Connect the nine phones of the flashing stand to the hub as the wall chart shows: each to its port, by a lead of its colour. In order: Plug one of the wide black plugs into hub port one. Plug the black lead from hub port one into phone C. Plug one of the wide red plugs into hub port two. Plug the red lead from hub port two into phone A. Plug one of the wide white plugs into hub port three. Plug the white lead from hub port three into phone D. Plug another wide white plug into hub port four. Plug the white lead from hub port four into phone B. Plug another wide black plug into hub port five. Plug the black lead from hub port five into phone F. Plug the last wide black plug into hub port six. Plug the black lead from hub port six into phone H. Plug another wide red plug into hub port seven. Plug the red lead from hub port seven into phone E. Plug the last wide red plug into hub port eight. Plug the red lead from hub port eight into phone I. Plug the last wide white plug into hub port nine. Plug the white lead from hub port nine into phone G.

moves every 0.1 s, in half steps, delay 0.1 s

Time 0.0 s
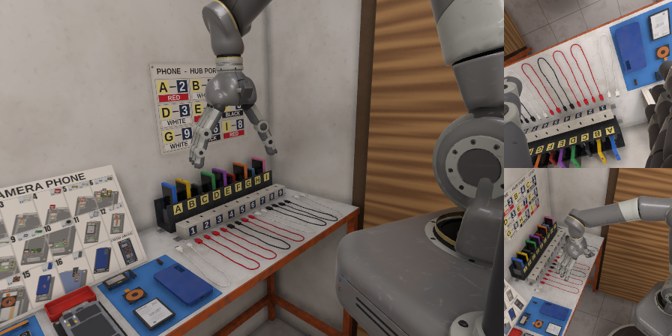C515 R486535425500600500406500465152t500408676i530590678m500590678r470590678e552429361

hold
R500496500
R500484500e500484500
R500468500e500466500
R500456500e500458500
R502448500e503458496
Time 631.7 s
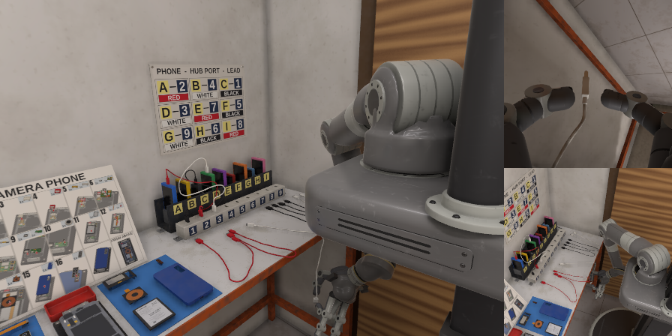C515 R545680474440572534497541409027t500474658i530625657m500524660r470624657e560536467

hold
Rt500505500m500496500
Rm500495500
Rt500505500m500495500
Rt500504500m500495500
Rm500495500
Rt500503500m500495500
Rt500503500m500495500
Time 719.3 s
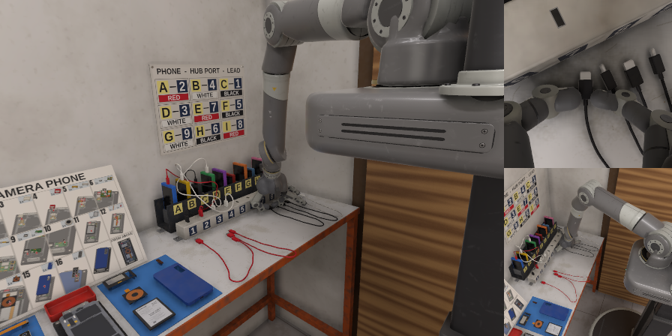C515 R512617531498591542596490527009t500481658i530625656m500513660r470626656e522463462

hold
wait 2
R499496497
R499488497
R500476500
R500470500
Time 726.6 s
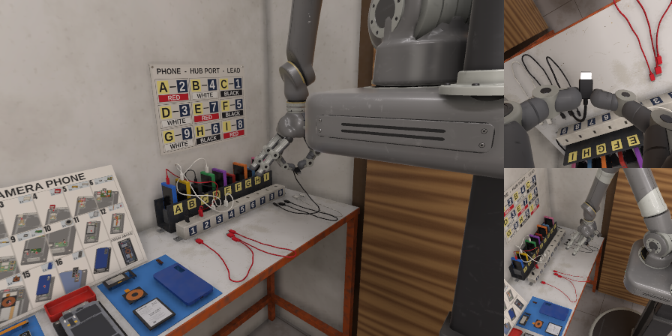C515 R529563478499600505404500472008t500481658i530626655m500513660r470626656e542404437

hold
hold
hold
hold
hold
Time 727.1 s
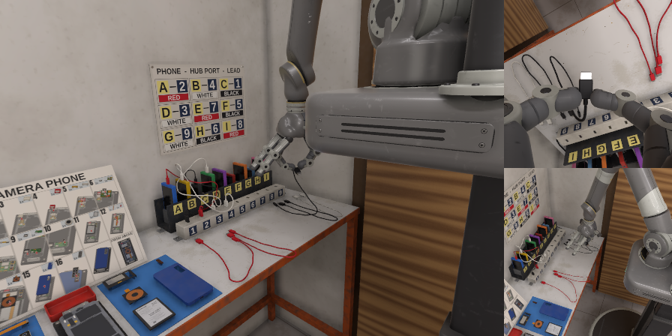C515 R529563478499600505404500472008t500481658i530626655m500513660r470626656e542404437

hold
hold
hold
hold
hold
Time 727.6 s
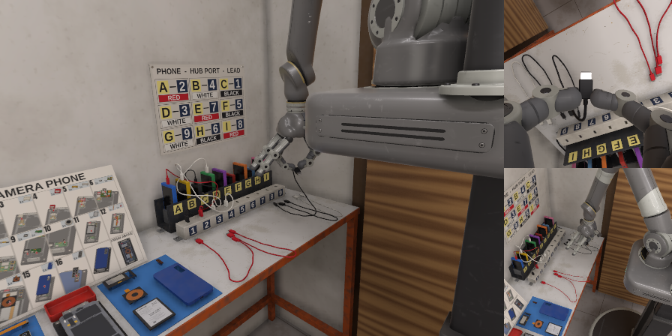C515 R529563478499600505404500472008t500481658i530626655m500513660r470626656e542404437

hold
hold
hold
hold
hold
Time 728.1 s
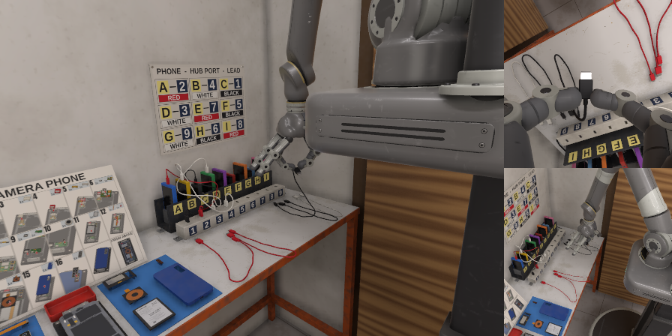C515 R529563478499600505404500472008t500481658i530626655m500513660r470626656e542404437

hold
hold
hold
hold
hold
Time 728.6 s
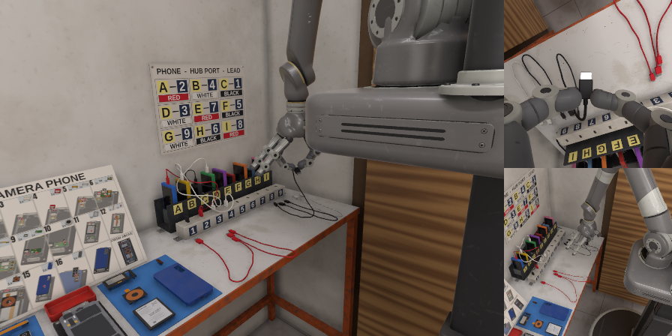C515 R529563478499600505404500472008t500481658i530626655m500513660r470626656e542404437

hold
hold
R507508500
R517518499500504500500
R530534497502508501500
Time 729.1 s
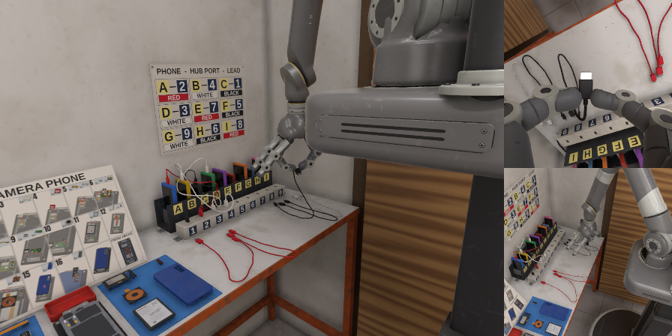C515 R530564478499600505404500473008t500481658i530626655m500513660r470626656e542404438

R543548495503510502500
R552560494504512500500
R559568496506516501500
R555572494508516502500
R552574491511512502500
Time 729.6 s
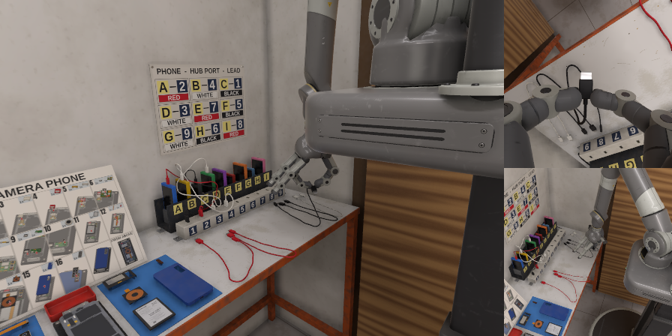C515 R543580477499600509401500485008t500481658i530626655m500513660r470626656e547413448

R545576492516510500500
R537578489518510501500e518576548
R531576488520506502500e528582547
R527572490521502503500
R521560492522494506500
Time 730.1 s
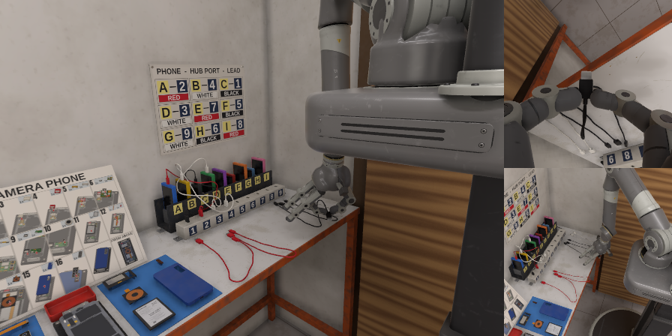C515 R554602475498597523400500493008t500481658i530626655m500513660r470626656e554433462

R514550492522486511500
R509538493521478512500
R505528496520474514500
R504526498520472514500e581556504
R504526498522472513500e579560501
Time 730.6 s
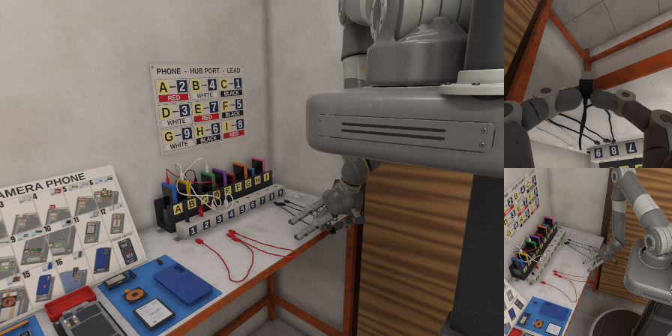C515 R557613474483590539403492476008t500481658i530626655m500513660r470626656e570453468

R502524497522472513500e570566496
R503526495522472513500
R505526496523472512500
R504526498526474511500
R504526498526476511500
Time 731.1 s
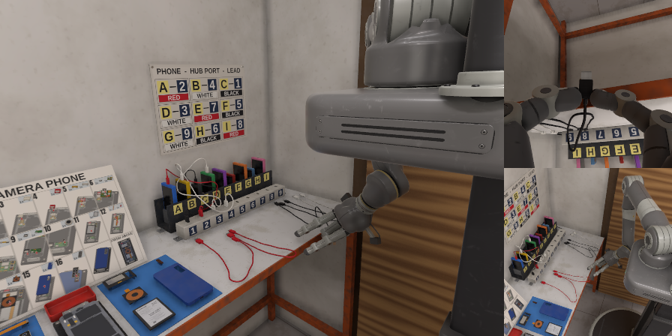C515 R557621473461578550414490449008t500481658i530626655m500513660r470626656e587470467

R502528497524476510500
R501536498523480509500
R500544500519484507500
R495554504513490505500
R491562507506496501500
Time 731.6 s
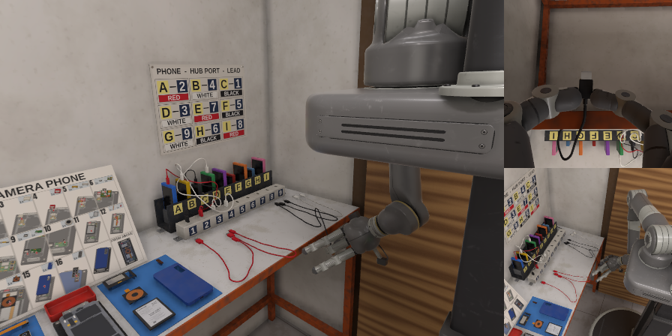C515 R557631473446563555426496433008t500481658i530626655m500513660r470626656e597490463

R490564508503498499500
R492556509
R494540506
R496524502
R499510502
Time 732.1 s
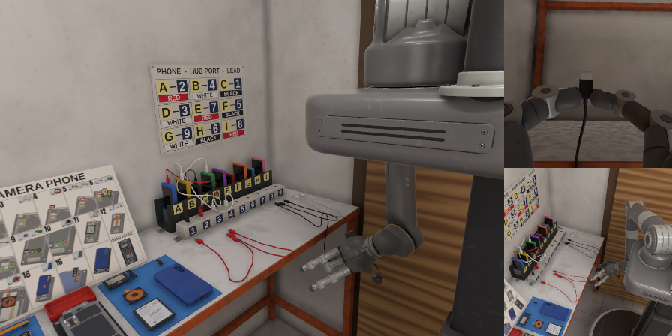C515 R555645475444561556428497431008t500481658i530626655m500513660r470626656e595506460

R500502500
hold
hold
R500500500
R500510500e505510499
R500526500e505526499
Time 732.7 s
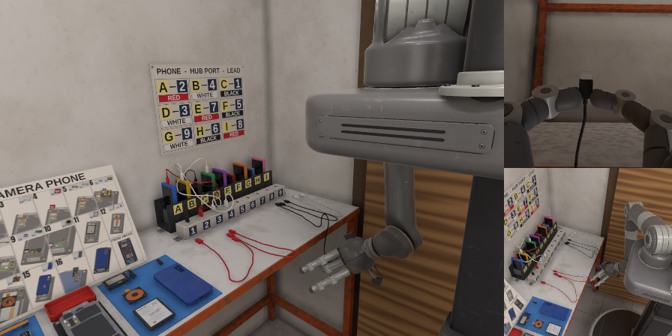C515 R555646475445562556427497431008t500481658i530626655m500513660r470626656e594507459

R500538500e501540498
R500548500e499548497
R500552500e499552497
R500546500e498546499
R500538500e500540500
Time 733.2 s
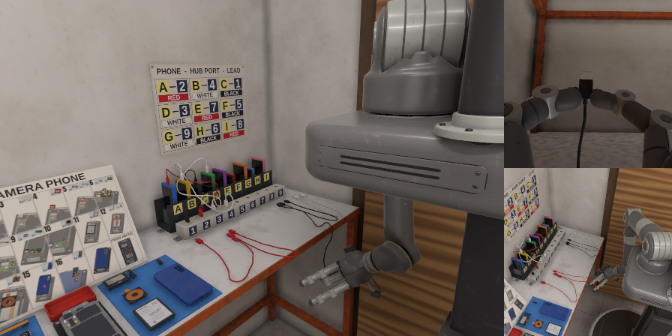C515 R555659475444562556427497431008t500481658i530626655m500513660r470626656e595519459

R500536500e502536501
R500528500e502528504
Re500510504
hold
hold
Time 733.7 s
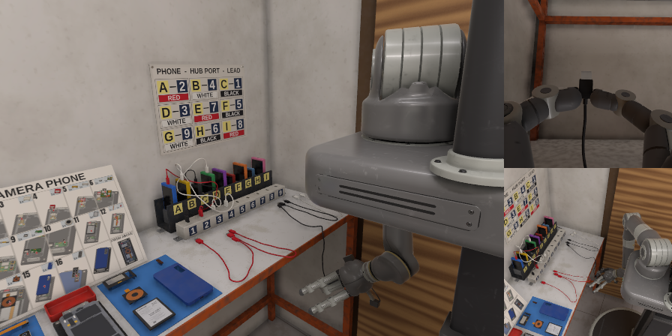C515 R555665475445562556427497431008t500481658i530626655m500513660r470626656e595527459

hold
hold
hold
hold
hold
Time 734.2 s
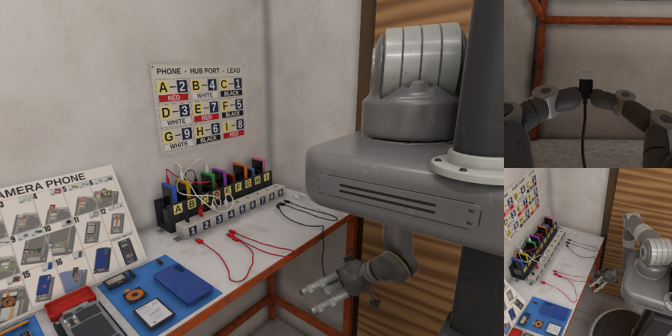C515 R555665475445562556427497431008t500481658i530626655m500513660r470626656e595527459

hold
hold
hold
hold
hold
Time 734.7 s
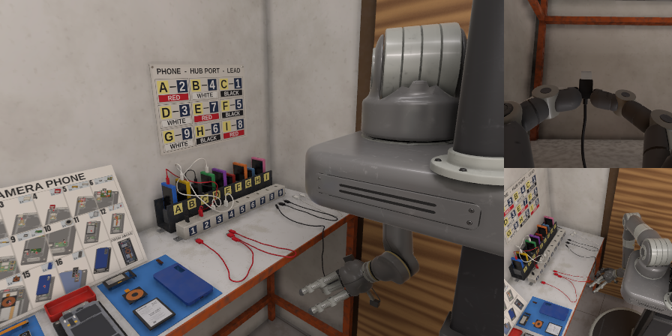C515 R555665475445562556427497431008t500481658i530626655m500513660r470626656e595527459

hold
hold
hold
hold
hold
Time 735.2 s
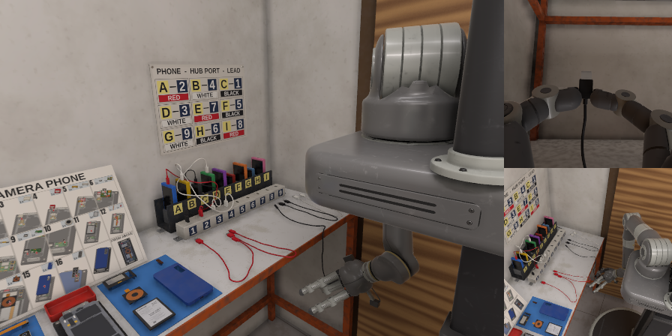C515 R555665475445562556427497431008t500481658i530626655m500513660r470626656e595527459

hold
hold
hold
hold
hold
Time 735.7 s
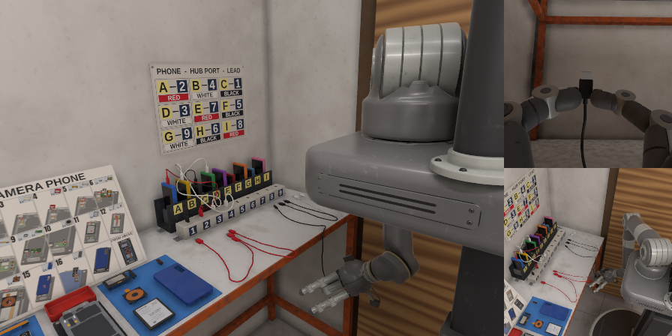C515 R555665475445562556427497431008t500481658i530626655m500513660r470626656e595527459

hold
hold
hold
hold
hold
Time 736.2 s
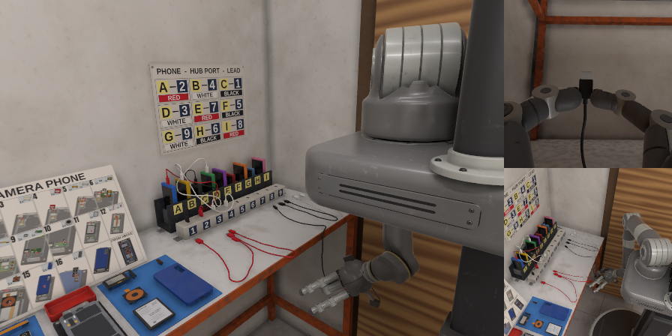C515 R555666475445562556427497431008t500481658i530626655m500513660r470626656e595527459

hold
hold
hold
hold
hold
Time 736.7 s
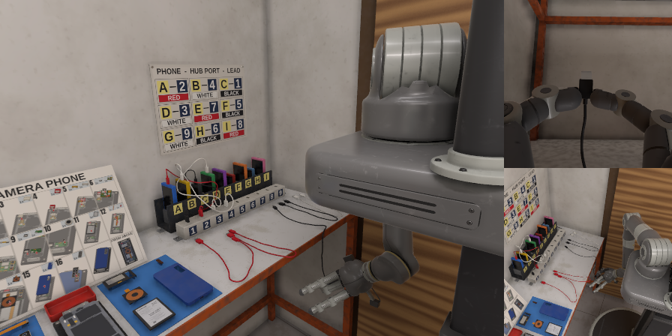C515 R555666475445562556427497431008t500481658i530626655m500513660r470626656e595527459

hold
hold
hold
R500502500
R500510500e500512500
R500522500e500524500
